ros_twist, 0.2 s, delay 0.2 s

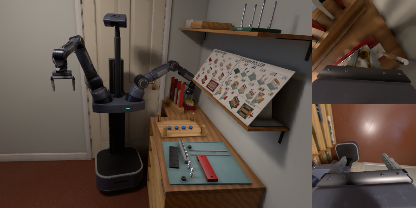R 363 -398 350, 0 0 -100, 0 -100 0, 110. L -60 735 75, -25 -19 -95, -62 79 1, 35. Base. Camera 1715 -202 772, -88 30 -37, 29 95 7

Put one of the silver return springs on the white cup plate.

right_twist: {linear: {x: 0.000, y: 0.000, z: 0.000}, angular: {x: 0.00, y: 0.00, z: 0.00}}
right_gripper: {position: 0.110}
left_twist: {linear: {x: 0.006, y: -0.005, z: 0.242}, angular: {x: 0.00, y: 0.00, z: 0.00}}
left_gripper: {position: 0.029}
cmd_vel: {linear: {x: 0.000, y: 0.000}, angular: {z: 0.00}}
